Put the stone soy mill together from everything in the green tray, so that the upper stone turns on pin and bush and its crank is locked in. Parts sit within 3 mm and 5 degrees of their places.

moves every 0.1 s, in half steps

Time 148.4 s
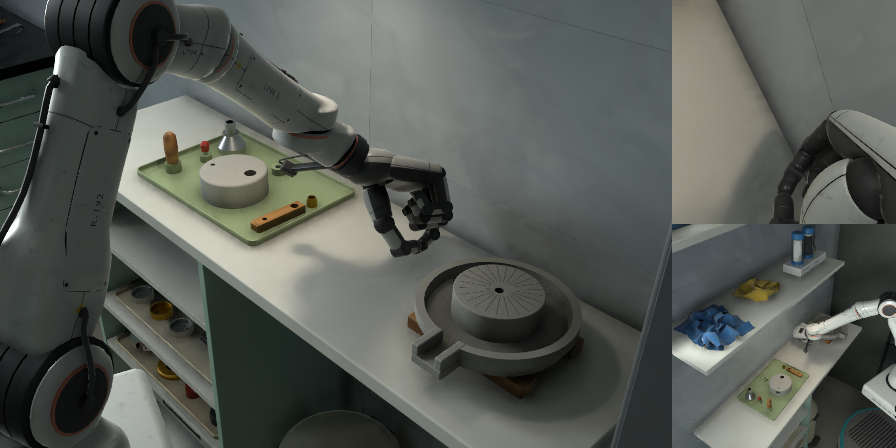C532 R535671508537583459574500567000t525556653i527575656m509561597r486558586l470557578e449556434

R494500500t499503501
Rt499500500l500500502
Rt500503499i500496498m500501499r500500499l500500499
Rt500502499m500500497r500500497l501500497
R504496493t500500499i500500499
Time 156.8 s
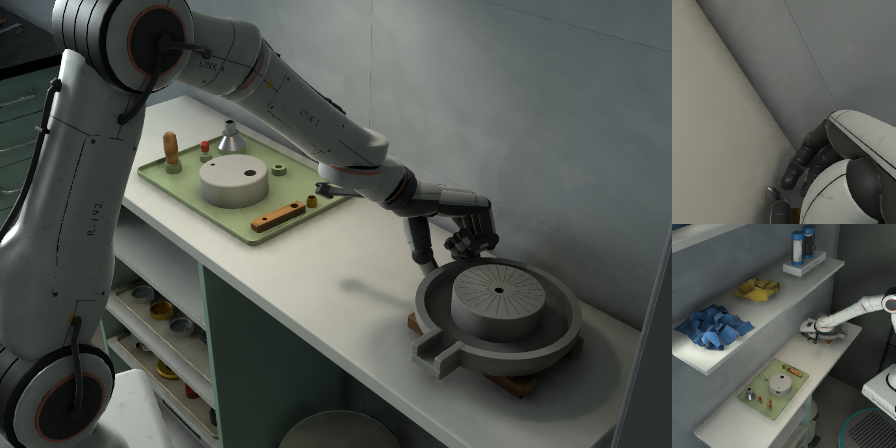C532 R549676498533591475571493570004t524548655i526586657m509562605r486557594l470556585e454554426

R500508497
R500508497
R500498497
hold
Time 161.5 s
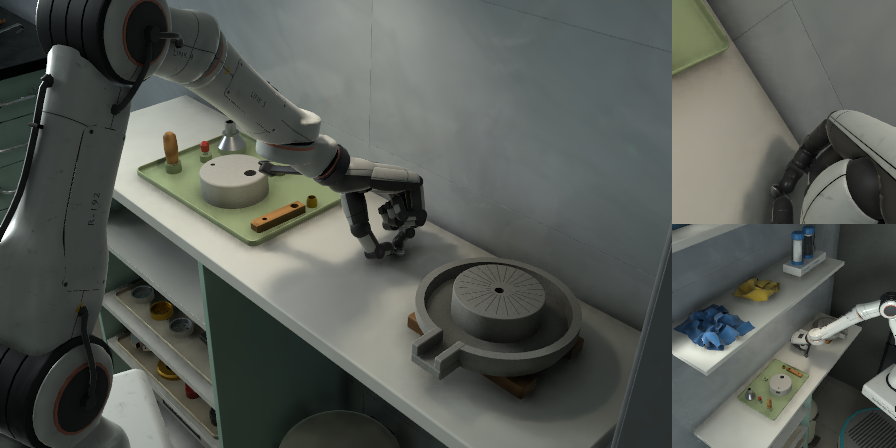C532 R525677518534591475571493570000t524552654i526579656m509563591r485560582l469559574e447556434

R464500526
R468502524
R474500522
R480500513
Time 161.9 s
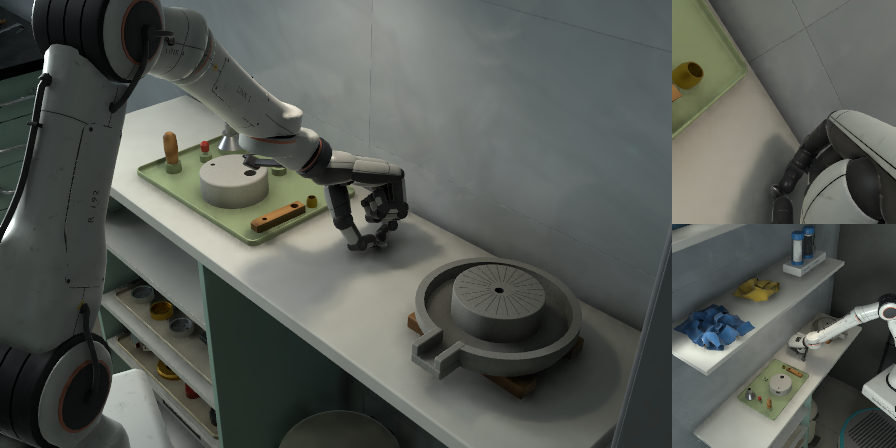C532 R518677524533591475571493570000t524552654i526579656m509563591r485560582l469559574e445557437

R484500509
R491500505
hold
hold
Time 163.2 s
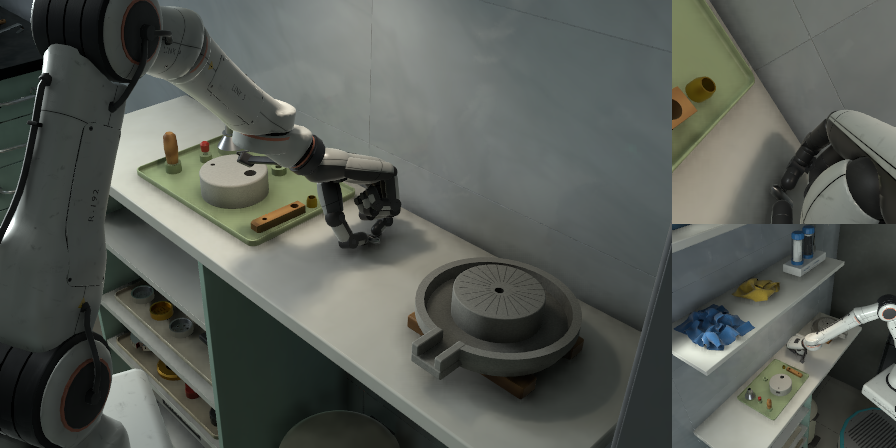C532 R516678526533591475571493570006t524547654i525586656m509562595r486559583l469558575e445557438

R500498497501500499500t501495501i499503500m500499510r500498508l501498507
Rm500500508r500499507l501499505
Rt500497501r500499506
Ri500499500r500500503l500500502
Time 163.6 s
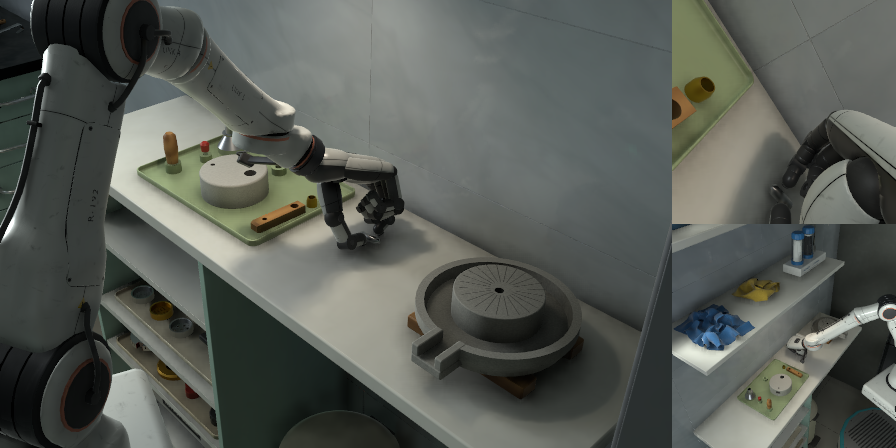C532 R516677526534591476571492570009t524544654i525588656m509562604r486557591l469557581e445557438

R500494497t500498502m500500502r500500503l500500502
R500484497t500499502
R500480497500500503500t500501501l501499501
R500480497500500506500t500504499l501499501
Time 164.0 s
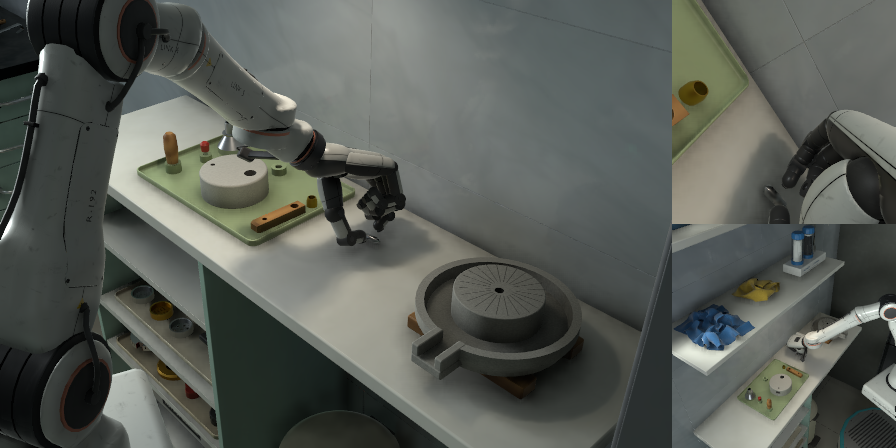C532 R516675525532591475571494570010t524543656i525588657m509561605r486557594l469556584e444556436

R501484499500502508500
R504490499500504514500
R506494497499504523500l500500501
R506494497500502530500
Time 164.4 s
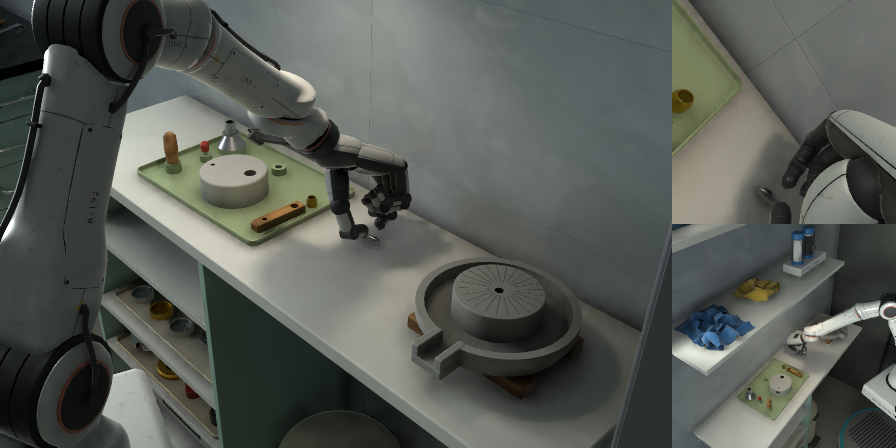C532 R516674525522594474573502568007t524546655i525588657m509561605r486557594l470556584e446556435

R506492497506502533500
R507492496509502536500
R507492496512500536500
R507492496516498534500
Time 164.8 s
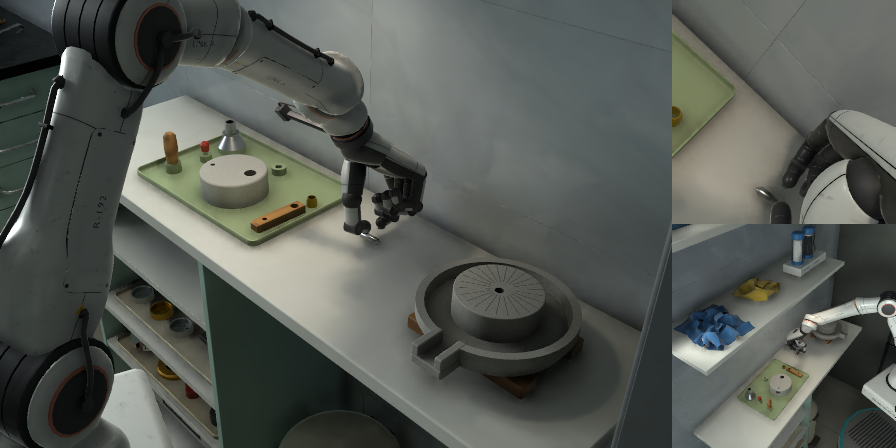C532 R516673526495598480570518569007t524546654i525588657m509561605r486557594l469556585e451556434

R506494495519498532500
R506496492523500530500
R504500493526500528500
R506502492527500526500
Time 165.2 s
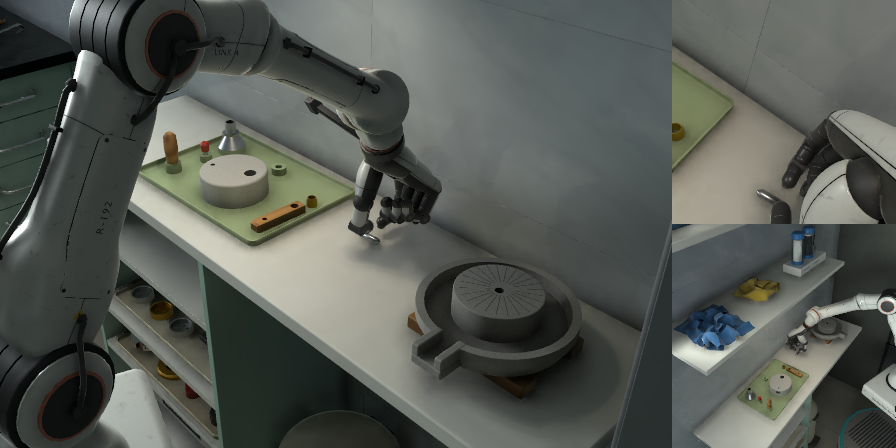C532 R516672526477597493565521573007t524546654i525588657m509561605r486557594l469556585e456556430

R503502492528502524500
R503502492529504519500
R502504490532504517500
R502504487531504515500
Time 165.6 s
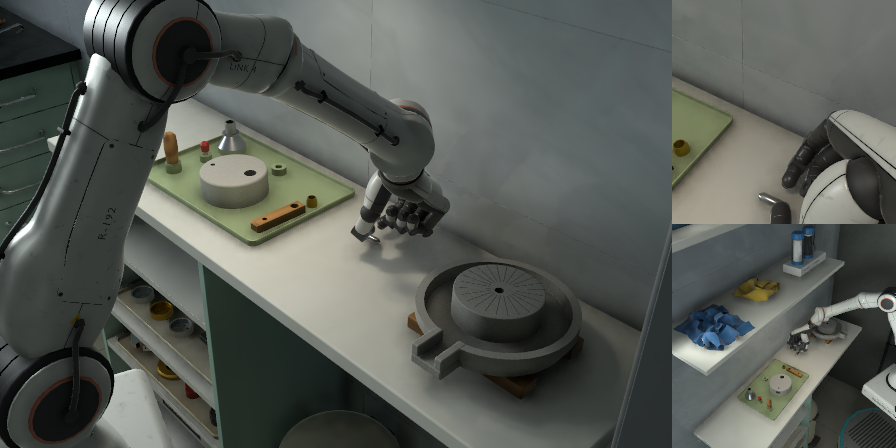C532 R516673526462591516564513576007t524546654i525588657m509561606r486557594l469556585e460557427

R502504490529506511500
R500504492528508509500
R499504490525508506500
R499504493520508503500
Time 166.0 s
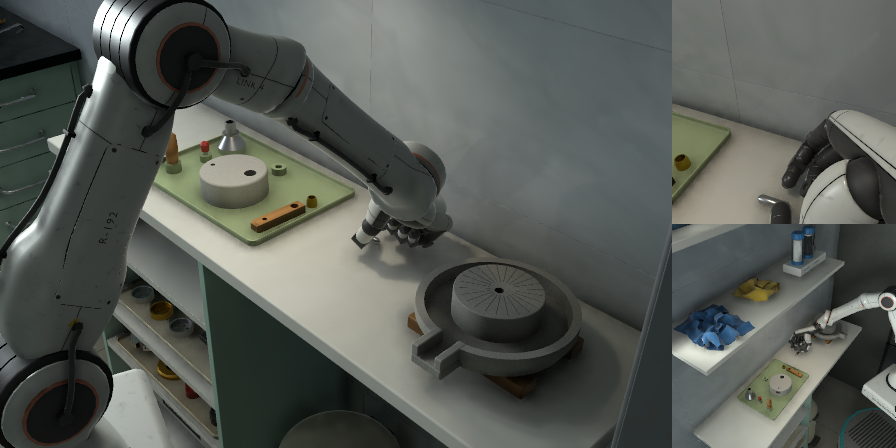C532 R517674525458584535567502574007t524546654i525588657m509561606r486557594l469556585e463557424

R499504496513506502500
R499506496507504502500
R499504496504504502500
hold
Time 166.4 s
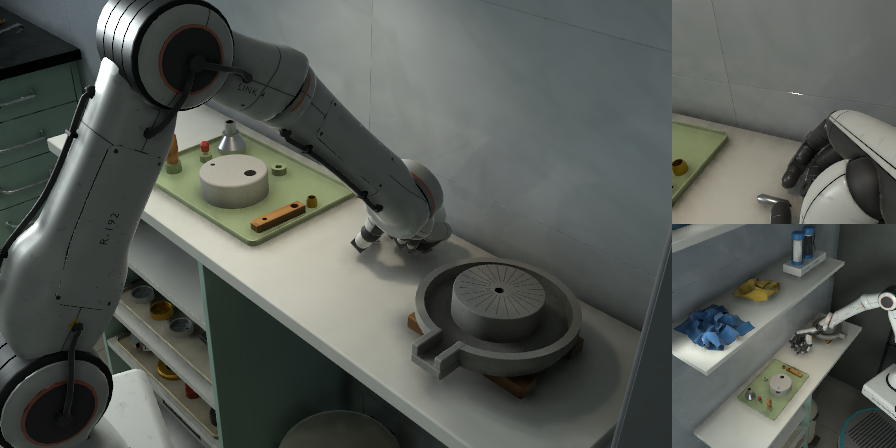C532 R517675525459582540569499572007t524546654i525588657m509561606r486557594l469556585e463557424

hold
hold
R499500499
R499502499500498500500
R499502499499498501500
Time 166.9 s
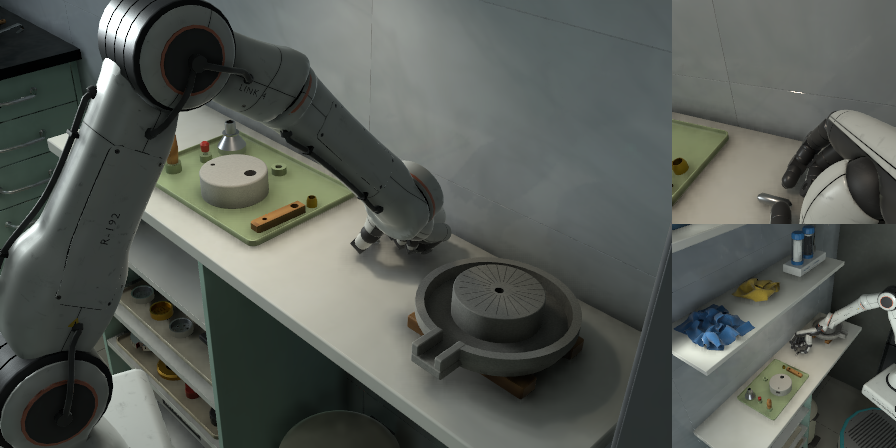C532 R517676525458582540569500573007t524546654i525588657m509561606r486557594l469556585e464557424

R500502497
R500504497
R500506497
R499506499
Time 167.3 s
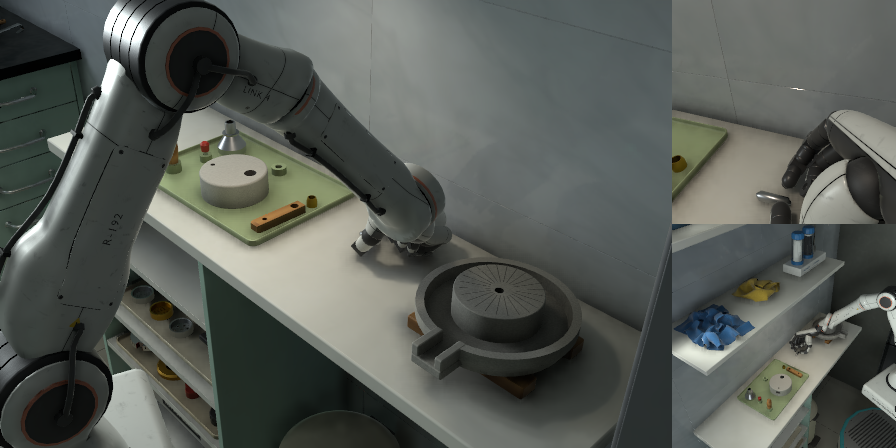C532 R517677525458582539569500573007t524546654i525588657m509561606r486557594l469556585e465558425

R499508499
R497508497
R499508496
R499498499
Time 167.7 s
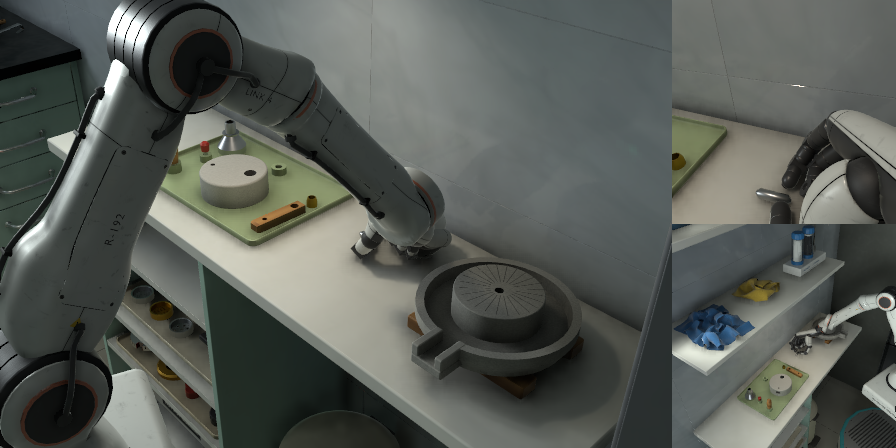C532 R517678525458582539569500573006t525546654i525587656m509561606r486557594l469556585e465558425

Rl501500500
R499498499
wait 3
R499498496
Rl500499500
Rt500503500i501497500
R499500499t500504500i501495500
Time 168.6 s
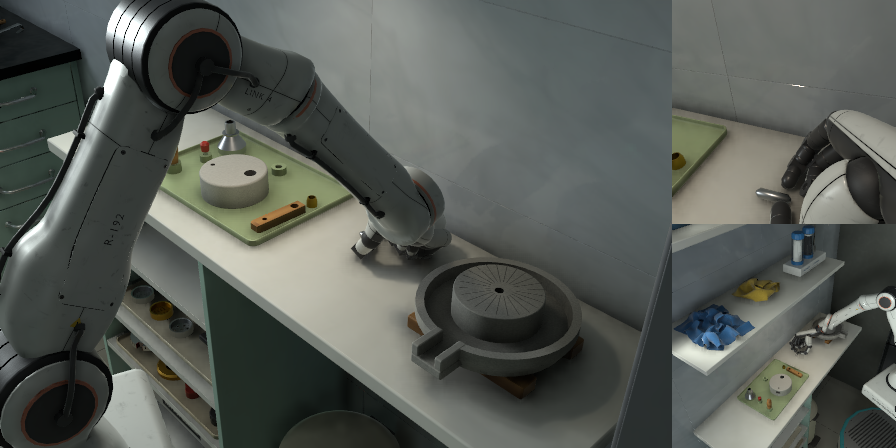C532 R517678525458582539569500573004t525548654i525586657m509561606r486557594l470555585e465558425

Rt500504500
Rt499503500i500495500
Rt499502500i500495500l500501500
Rt499503500i500495500
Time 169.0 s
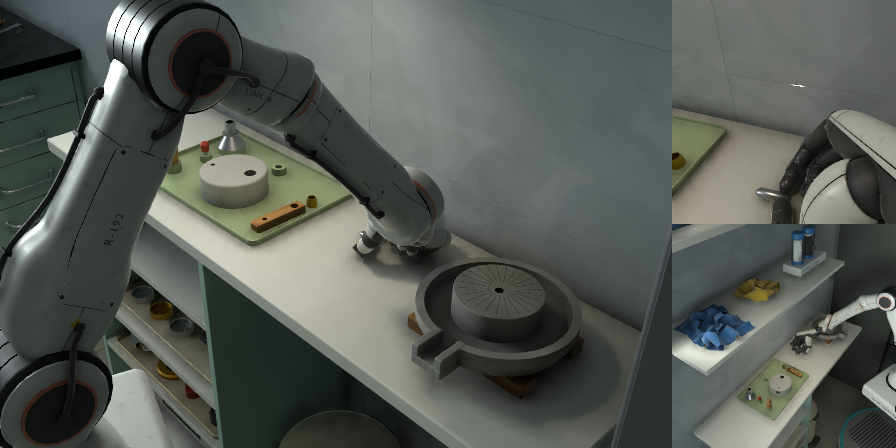C532 R517678525458582539569500573000t525551654i526580657m509561606r486557594l470555585e465558425

Rt500503500i501495500
Rt500500499i500498499m499500499
Rt500503498i501496497m500500496r500501497l501500497
Rt500506497i501494496m500499495r500500496
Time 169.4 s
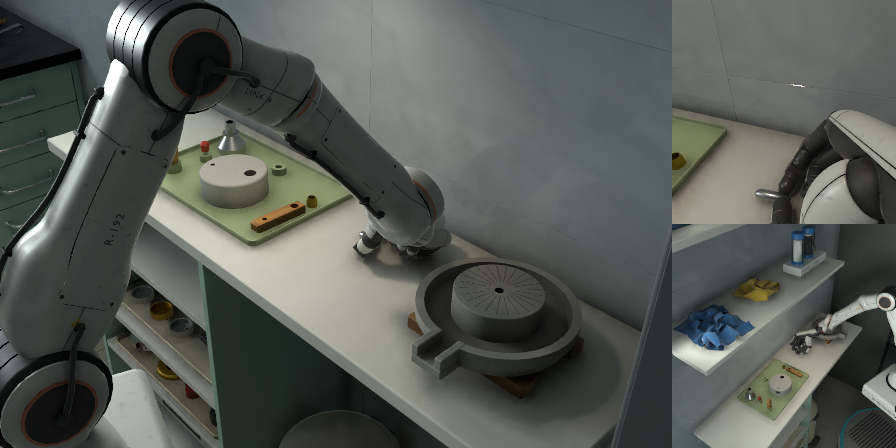C532 R517678525458582539569500573000t525551654i526578656m509562603r486557592l470556583e465558425

Rm500500495r500500496l501501496
Rt501507497i501494497m500500495r500500496l501501496
Rm500500495r500500496
Rt501507497m500500496r500501496l501501497
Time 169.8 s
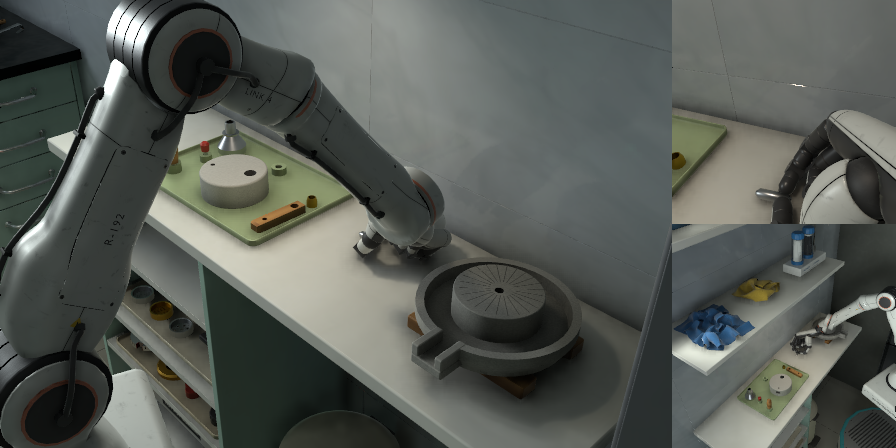C532 R517678525458582539569500573000t525552654i526578656m509561597r486557587l470557579e465558425

Rt501506498i501495498m500500496r500501496l500501497
Rt500504499i500497499m500500496r500501496l500501497
Ri500498499m500501496r500501496l500501497
R499498499i500496499l500501497
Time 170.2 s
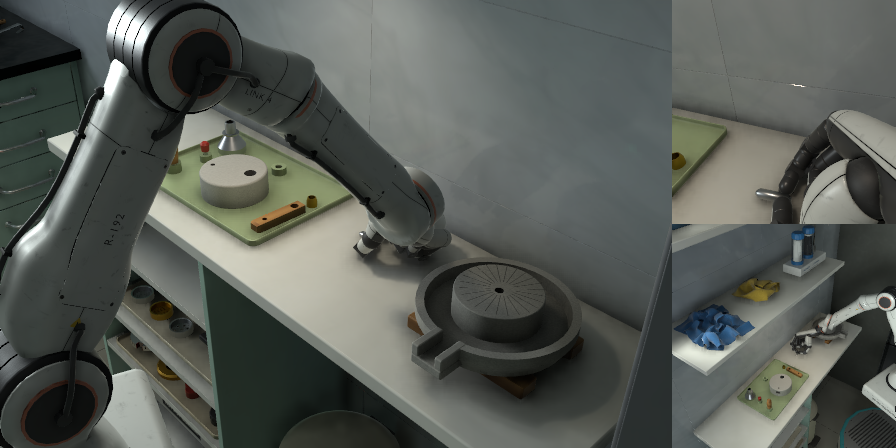C532 R517678525458582539569500573000t525552654i526578656m509562592r486558582l470559575e465558425

R499496499t501505498i501496498m500502498r499501497
R499492499t501506498i501495498m500502498r499502498l500501498
R499488499t501504499i501497499
R500486497t500503499i500498499m500500501l501500500
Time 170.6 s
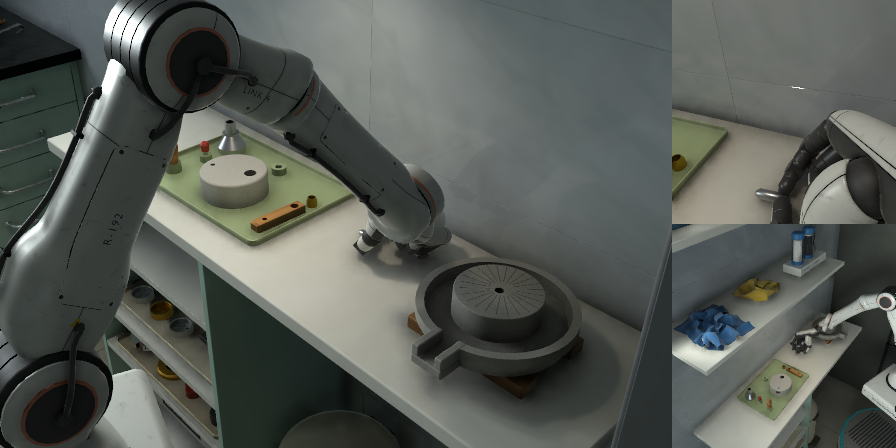C532 R517677525458582539569500573000t525552655i526578657m509564590r486560580l469560572e465558425

R500486497r500501501l501499501
R499486499m500499502l501499502
R499490499t501504498i501496498r500500501
hold
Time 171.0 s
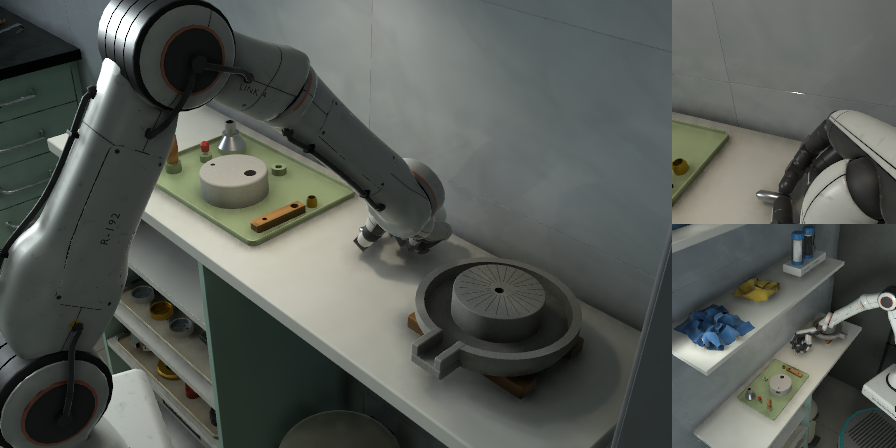C532 R517675525458582539569500573000t525552654i526579657m509563591r486560582l469559574e464557424

hold
R500490497
R500482497497498500500
R500478497492496500500
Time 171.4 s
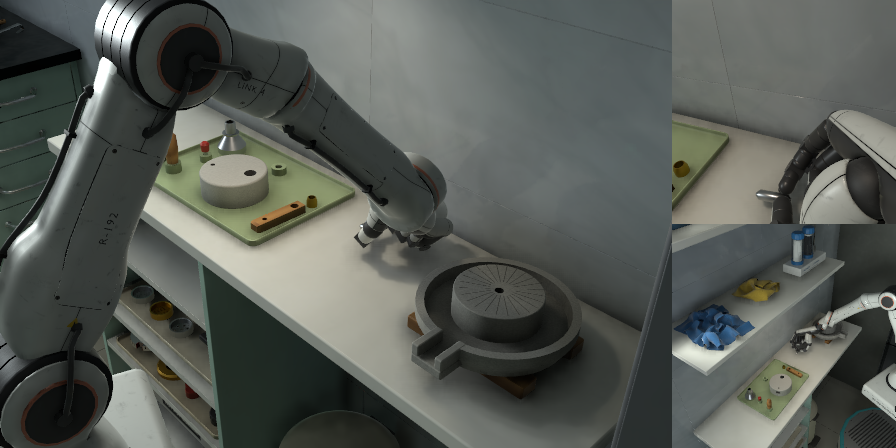C532 R517673525458582537568502573000t525552654i526578657m509563592r486560582l469559574e463557424

R500482497487492498500m500500501
R504482496480490497500t501505498i501495498m500501500
R504484496475490496500m500501499r500501499l500500499
R504484496470490495500t501506497i501494497m500501498r500501498
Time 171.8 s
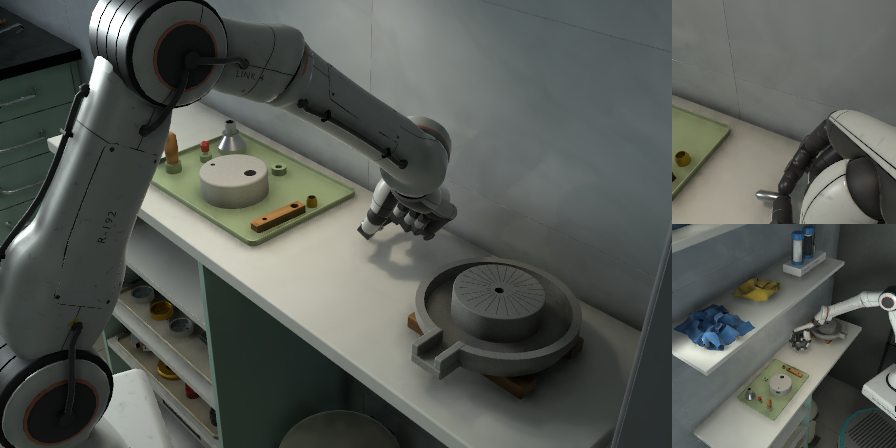C532 R518670524457587524564510576000t525552655i526578657m509564592r486560582l469559574e462556424

R504484493466490493500t501507497i501493497m500500498l500501498
R506484492466492490500t501508496i501492496
R506486492465494489500m500500499
R506488492462496486500
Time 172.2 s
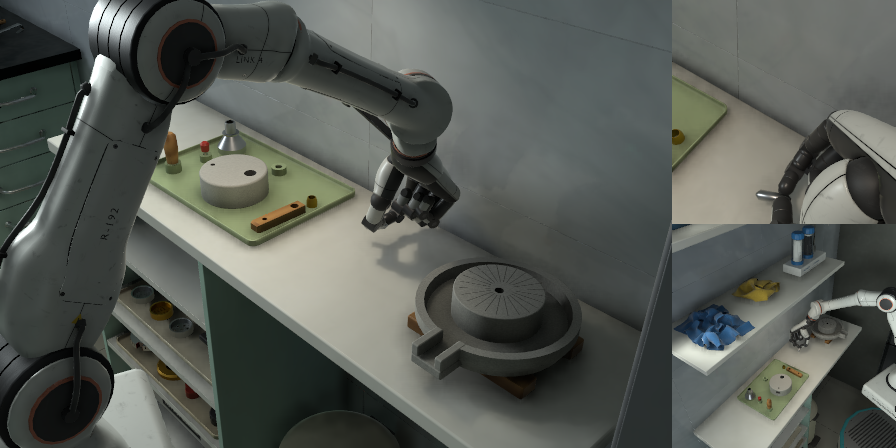C532 R520668521463593496561527574000t525552655i526578657m509564589r486561580l469560572e461557428

R506488492462496483500
R505488490465498480500
R505490490467500479500
R505492490467500479500
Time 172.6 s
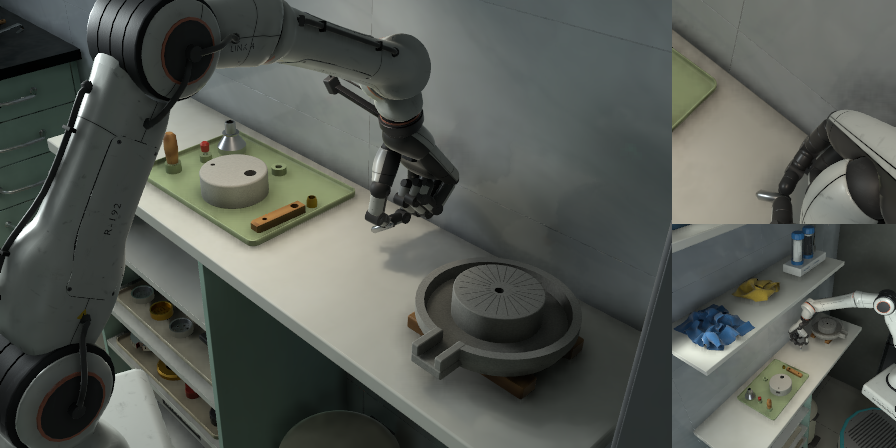C532 R522666518476593473566536566000t525552655i526578657m509564589r486561580l469560572e459559433

R503494489468500478500
R503494489470502474500
R500496489471502472500
R500496489473502471500
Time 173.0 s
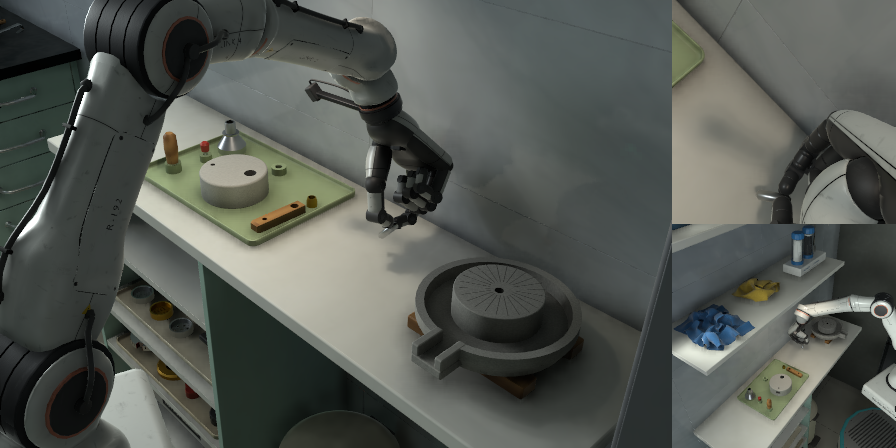C532 R524665515492588454574536557000t525552655i526578657m509564589r486561580l469560572e456561438

R502496487476502468500
R500498486478502468500
R500500486480502467500
R502500484481502465500
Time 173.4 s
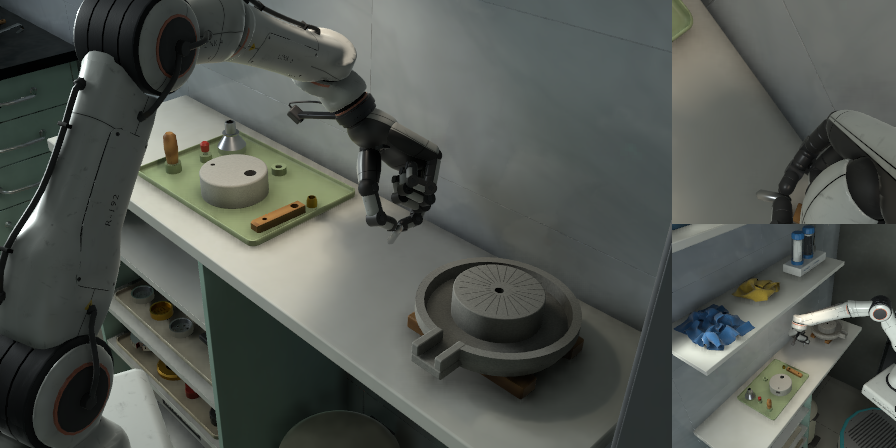C532 R526664512509582443582526550000t525552655i526578657m509564589r486561580l469560572e452562443

R501500483484500466500
R501500483488500464500
R501502483490500466500
R502502484491498470500
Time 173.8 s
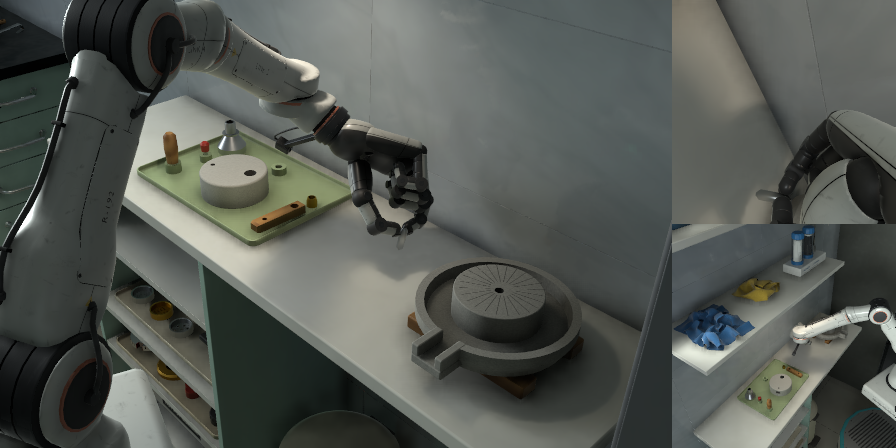C532 R528663509530571436588506548000t525552655i526578657m509564589r486561580l469560572e449563445

R502504484494498476500
R502506484496498484500
R502506487497498491500
R502502490499500496500t501507497i501494497r499501499
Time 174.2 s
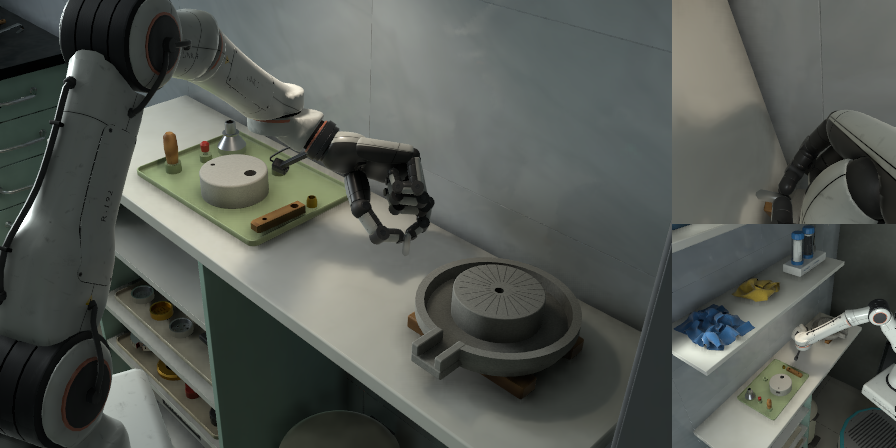C532 R529664506539566435587497549000t525552655i526578657m509564589r486561580l469560572e447563447

Rt501504498i501496498
Rm500500501r500500501l501499501
Rm500499502
Rr500499502l501499502
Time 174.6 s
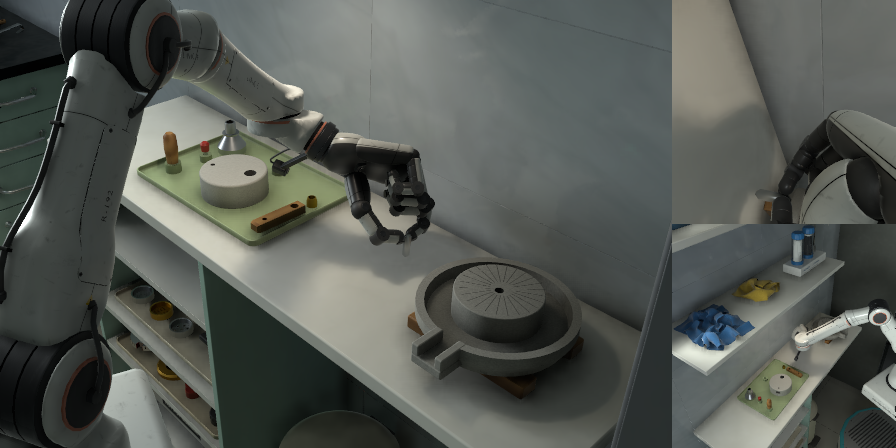C532 R529664506539566435587497549000t525552655i526578657m509563591r486561581l469559573e447563447

R499488499m500499502
R500476497
R503460492
R511448482
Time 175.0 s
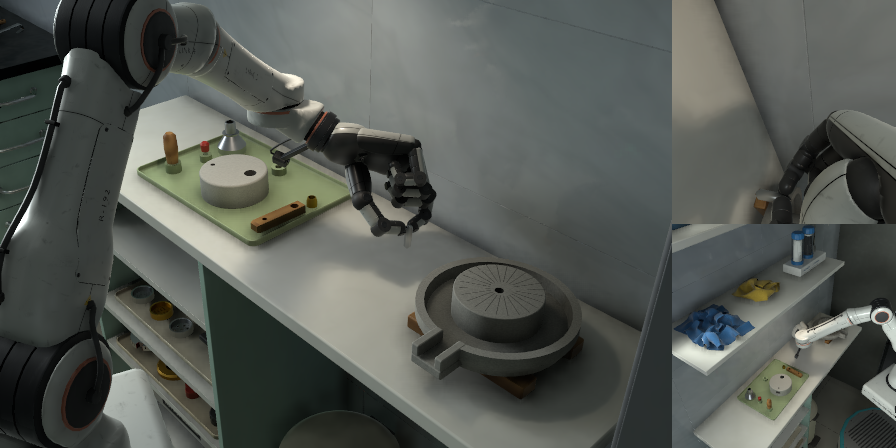C532 R530659505539566435587497549000t525552655i526578657m509563592r486560582l469559574e447562445

R522440463
R537442440
R548450425497502500500t500504498
R554458417t500505498m500501499
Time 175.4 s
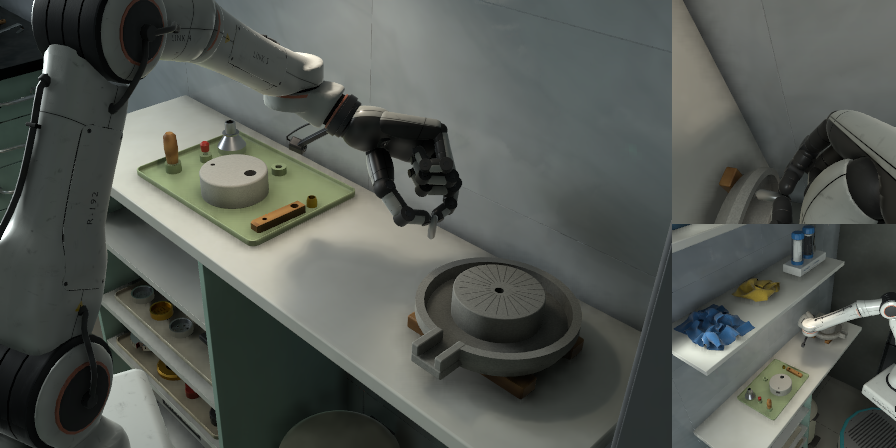C532 R539647492538565434587498548000t525552655i526578657m509563592r486560582l469559574e446555434

R555468416i501495497m500501498r500501499l500500499
R555474413500500500500t501506497i501494496r500501498
R554482414t501507497i501493496l500501498
R551490420t501508496m500500499
